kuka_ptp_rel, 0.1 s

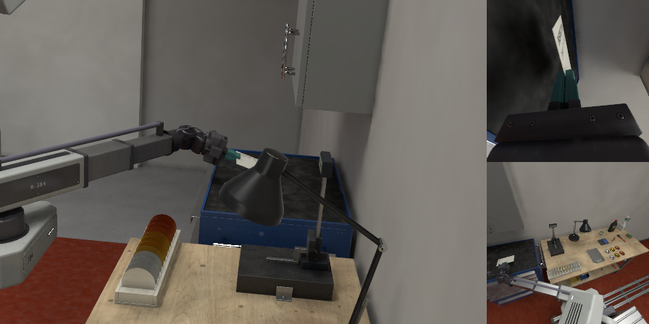R joints -56 161 161 -68 -55 167, 626 610 158, 95 5 -31, 30 2 95, 0. Torso joints 644. Base. Camera 651 -1424 794, 0 95 -30, 100 3 8

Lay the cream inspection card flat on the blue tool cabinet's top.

PTP_REL {A1 0.08, A2 0.0, A3 0.0, A4 0.09, A5 0.07, A6 -0.05}
GRIP(0.2)
SET_base({forward 0.7, left 3.0, turn_left -0.04})
